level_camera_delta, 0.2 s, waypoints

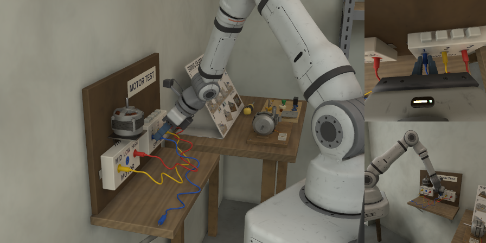R -75 501 1310, -63 75 20, 31 0 95, 14. Base. Camera 619, 0 33 94, 100 1 0

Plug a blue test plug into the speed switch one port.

R500499500500500500508 B500500500
